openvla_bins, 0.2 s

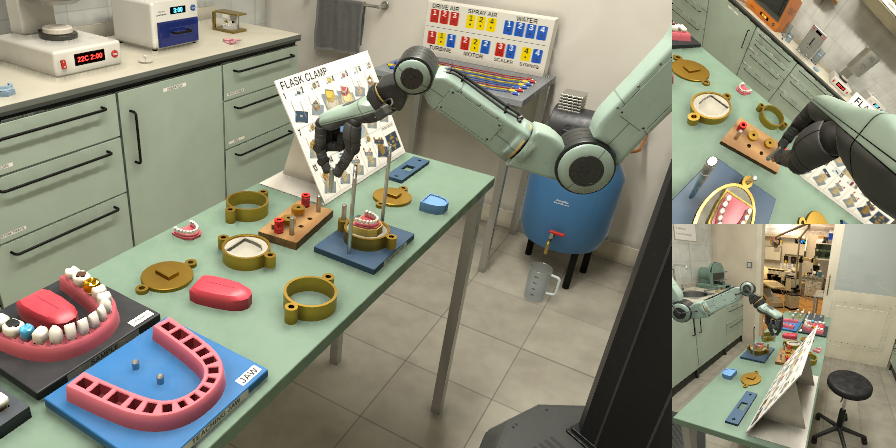R -5 -114 1227, -13 85 51, -88 -34 34, 0, tips 19 46 148, 22 70 149, 9 54 76, -13 52 68. Base. Camera 1489, 6 -88 -48

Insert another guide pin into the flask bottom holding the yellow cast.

148 127 114 130 103 114 0 128 128 128 128 128 128 128 128 128 128 128 128 128 128 128
